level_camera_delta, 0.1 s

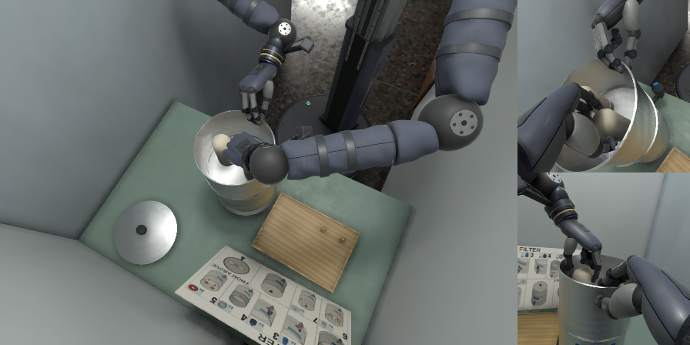R -41 693 400, 1 70 -72, -73 -49 -49, 0, tips 14 40 124, 23 55 125, 5 53 126, -10 43 56, -22 42 51. L -63 708 294, 0 100 -1, 61 -1 -79, 27, tips 15 -19 124, 14 -77 125, 7 -44 65, -9 -41 58, -21 -40 53. Base. Camera 995, -6 94 34, 100 6 0

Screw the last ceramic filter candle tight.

R499499500500500500500t502520492i498489495m500489494r500500500l501499501 L500500500500499500486t501495499i501506500m500500501r500500500l500500499 B500500500
